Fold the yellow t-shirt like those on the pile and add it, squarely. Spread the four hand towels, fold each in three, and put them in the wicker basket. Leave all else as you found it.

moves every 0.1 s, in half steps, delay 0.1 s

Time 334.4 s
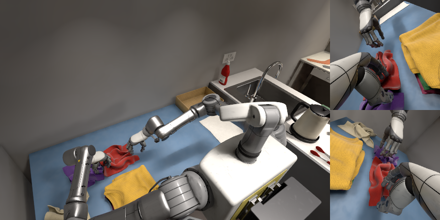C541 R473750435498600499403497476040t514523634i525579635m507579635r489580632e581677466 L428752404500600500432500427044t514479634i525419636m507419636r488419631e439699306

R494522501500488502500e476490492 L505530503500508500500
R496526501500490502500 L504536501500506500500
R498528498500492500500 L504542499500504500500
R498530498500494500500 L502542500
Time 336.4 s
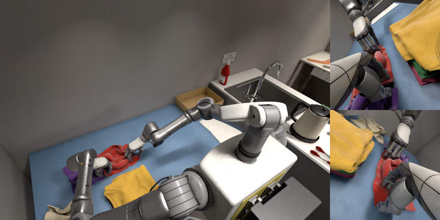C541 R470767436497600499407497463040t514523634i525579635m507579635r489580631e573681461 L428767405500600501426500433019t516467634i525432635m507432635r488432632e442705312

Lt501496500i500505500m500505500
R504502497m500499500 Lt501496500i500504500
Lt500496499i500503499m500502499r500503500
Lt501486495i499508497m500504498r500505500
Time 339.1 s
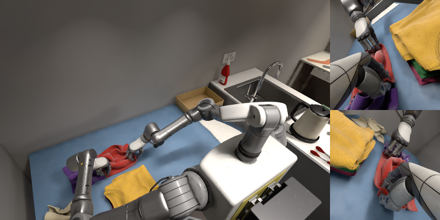C541 R470768436497600499407496463009t518545629i524567633m507573634r489573631e574682461 L428767405500600501426501433000t518456633i526440635m506442634r488445632e442705312

R509504503t499508497i499492498m500494499r500495500 Lt502480491
R511504502t499508497 Lt502480491
R511504502t499509497i499491498m500495499r500497500 Lt502480491
R511504502t500510496i499490497m499495499r500497500 Lt502480491
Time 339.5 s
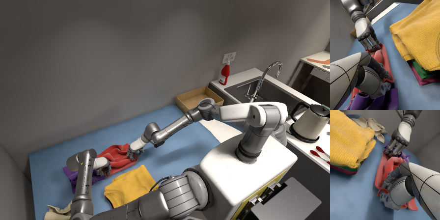C541 R471768436496600499407496463005t518546629i524566634m507569633r489569631e575682461 L428767405500600501426501433000t518456633i526440635m506442634r488445632e442705312

R511504502t500510496 Lt502480491
R511506502t500511496m500495499r500497500 Lt502480491
R511506502t500511496i499489497m500495499 Lt502480491
R512504502t500511496 Lt502480491
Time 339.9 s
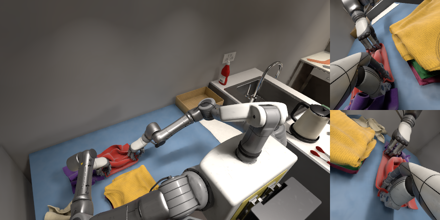C541 R472769437496600499407496463004t518547630i524566634m506568633r488567632e576682462 L429767405500600501426501433000t518456633i526440635m506442634r488445632e442705312

R512504502t500511495m500494499r500498500 Lt502480491
R512506502t500512495i499488496r500497500 Lt502480491
Rt500512495m500494499 Lt502480491
Rt500512495 Lt502480492
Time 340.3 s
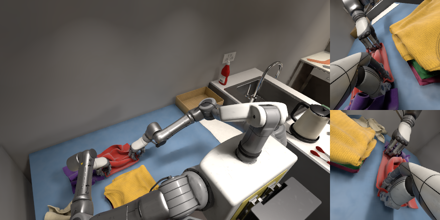C541 R473768437496600499407496463004t518547630i524566635m507567634r488565632e577683462 L429767405500600501426501433000t518456633i526440635m506442634r488445632e442705312

Rt500513495 Lt502480492
Rt500513495i499487496m500494498r500498499 Lt502480491i497514495
Rt500513495 Lt502479491m500506498
Rt500513495 Lt502479491
Rt500513494m500493498r500498500 Lt502479491r500501500
Rt500513494 Lt502478491i496515494
Rt500513494i498486495 Lt502478491m500506497
Rt500513494 Lt502478490i497515494
Rt500513494 Lt502478490m500507497
R506504501t500513494 Lt502478490r500501500
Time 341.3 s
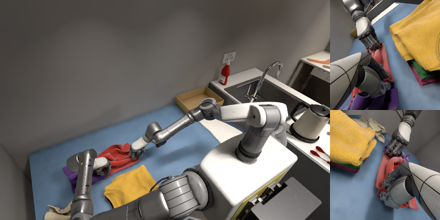C541 R473768437496600499407496463003t518547631i524566635m507567634r488564632e577683462 L429767405500600501426501433000t518456633i525439636m507442635r488446632e442705312

R506496501t500513494 L502492500t502478491
R508486501t500514494 L502486500t502478491
R506476501t501514494r500498499 L502478500t502478491
R505466503502500498500t501514494 L500468502t502478490i496516494
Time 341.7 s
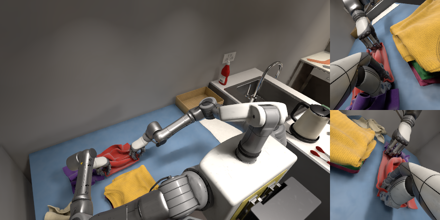C541 R474767437497600499407496463002t518547631i524566635m507566634r488563632e578682463 L429765406500600500426501433000t518455633i526440636m507442635r488446632e441705312

R505458503t501514494m499494498 L500460502t502478490
R505452503t501514494 L500456502498500500500t502478490m499508497r500501500
R504450501t501514494 L501454504t502478490i497517493
R505448505t501514494m500494498r500499500 L499450504t502478490
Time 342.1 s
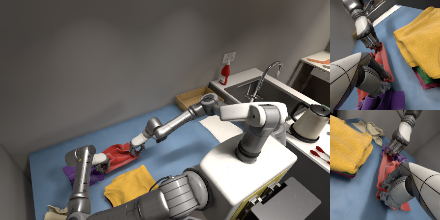C541 R474757438497600499407497463002t518547631i524566635m506565634r488562631e579675466 L428756406500600500426500433000t518456633i526440636m506442635r488447632e439701311

R505442507t501514494i499485495 L499444506t502477490
R506434509498502500500t501514494 L500436510502498500500t502477490
R508426515498506502500t501515494e509450517 L501428516504494497500t502477490
R511422517498508502500t501515494m499493498r500499500 L503420522504490497500t502478490
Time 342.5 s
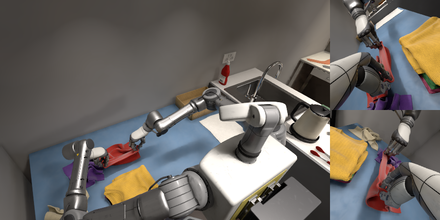C541 R474746440497600499407497465002t518547631i525566635m507565635r488561631e580669468 L428746408501600501426501432000t518455633i527440636m506442635r488447632e437697312

R511416520498510502500t501515494 L504414526503490495500t502478490m500508496
R512412524498510502500t501515493 L506414527503490495500t502478490
R512414526499510504500t501515493i497484495r500499500 L507414529505488495500t502478490
R513416528499510504500t501516493m500493497 L507414531505488495500t502478490
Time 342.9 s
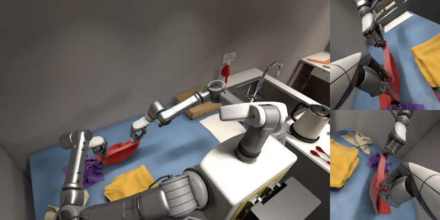C541 R475728445494600498404494472001t518548631i525566635m506565635r488560631e585659472 L429728414503600504432505427000t518455633i527440636m507442635r488447632e434692314

R517420532499510504500t501516493 L510418535505490495500t502478490r500501500
R519420533499508504500t501516493i498484494m500492497r500499500 L514422536505492495500t502478490
R522424539499506504500t501516493e530450509 L519424542506494497500t502478490e497490523
R525424545499506506500t501517493e534450509 L522422547506494497500t502478490e491478548
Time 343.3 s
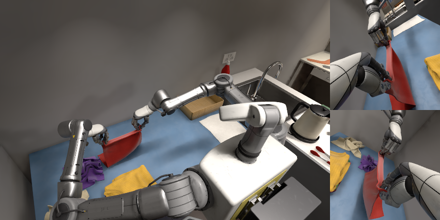C541 R478712451491600498403490478001t518547632i525565636m506564635r488559631e592650475 L430712422507599508437510423000t518455633i527441636m507442635r488448632e432687319

R530426552499506506500t501517493 L526424553505494495500t502478490
R535426555499506506500t501517493i498483494 L531424556505494495500t502478490
R537428557499506506500t501517493r500499500 L535426557506494497500t502478490
R538430559499506506500t501517492m500491496 L536426559508494497500t502478490
